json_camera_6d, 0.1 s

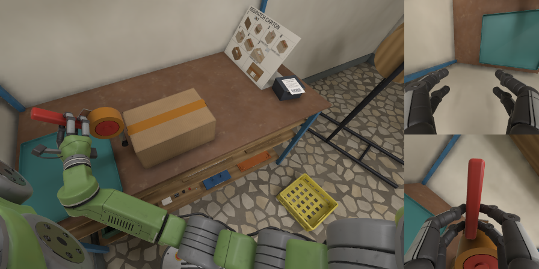R -402 -38 573, -46 -73 51, 63 -67 -39, 16, tips 19 -14 146, 18 18 146, -18 14 146, -18 -17 147. L -691 -184 422, -16 29 94, 43 88 -19, 86, tips 18 51 147, 18 -51 147, -18 -51 147, -18 51 147. Base. Head 0 55. Camera 729, 0 -57 -82
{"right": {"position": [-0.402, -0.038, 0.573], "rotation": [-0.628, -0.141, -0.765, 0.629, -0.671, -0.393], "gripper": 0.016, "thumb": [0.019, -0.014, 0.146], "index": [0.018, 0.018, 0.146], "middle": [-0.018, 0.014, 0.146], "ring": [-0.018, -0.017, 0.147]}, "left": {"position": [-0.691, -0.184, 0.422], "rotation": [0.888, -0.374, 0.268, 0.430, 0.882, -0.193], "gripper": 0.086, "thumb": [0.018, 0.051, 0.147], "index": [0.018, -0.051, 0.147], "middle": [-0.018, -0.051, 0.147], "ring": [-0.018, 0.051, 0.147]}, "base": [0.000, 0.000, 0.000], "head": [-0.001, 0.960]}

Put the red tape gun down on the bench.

{"right": {"position": [-0.402, -0.062, 0.536], "rotation": [-0.591, -0.180, -0.786, 0.664, -0.663, -0.347], "gripper": 0.001, "thumb": [0.019, 0.008, 0.134], "index": [0.019, -0.014, 0.129], "middle": [-0.017, -0.013, 0.132], "ring": [-0.017, 0.018, 0.127]}, "left": {"position": [-0.692, -0.184, 0.421], "rotation": [0.888, -0.375, 0.267, 0.431, 0.882, -0.193], "gripper": 0.086, "thumb": [0.018, 0.051, 0.147], "index": [0.018, -0.051, 0.147], "middle": [-0.018, -0.052, 0.147], "ring": [-0.018, 0.051, 0.147]}, "base": [0.000, 0.000, 0.000], "head": [0.000, 0.960]}
